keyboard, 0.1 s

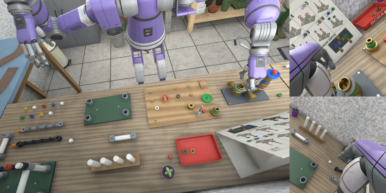R -424 347 442, 0 100 0, 14 0 -99, 96, tips 15 -12 123, 21 106 124, 4 106 125, -13 107 122. L 417 567 394, 0 100 -6, 5 6 100, 31, tips 15 -15 110, 16 -78 108, 7 -44 73, -10 -40 65. Base. Camera 663, -8 85 52, 100 9 0

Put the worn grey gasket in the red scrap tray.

L> f6 w1 z3
